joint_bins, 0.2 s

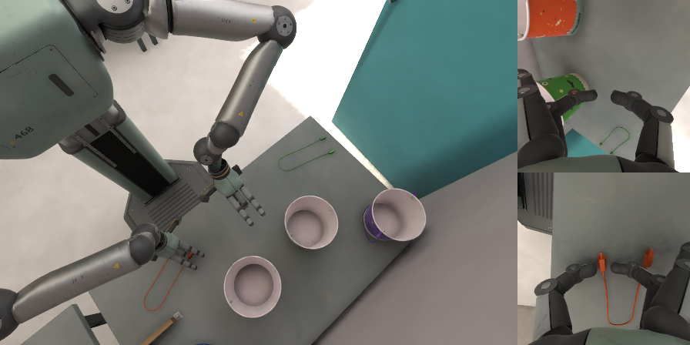R joints 58 18 -106 94 -61 -35 138, 369 -43 5, 6 2 -100, 92 38 6, 18, tips 0 -19 129, 23 103 129, 0 17 130, -23 102 130. L joints 56 60 -100 128 -34 -60 127, 426 220 133, 50 -2 -86, -86 -2 -50, 18, tips 0 19 129, 23 -101 131, 0 -16 130, -23 -101 131. Torso joints 859. Base. Camera 639 126 1029, -26 22 -94, 65 76 -1

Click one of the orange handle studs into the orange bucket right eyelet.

127 127 128 126 130 128 126 36 128 128 128 128 128 128 128 128 128 128 128 128 128 128 128 128 128 128 128 35 128 128 128 128 128 128 128 128 128 128 128 128 128 128 128 128
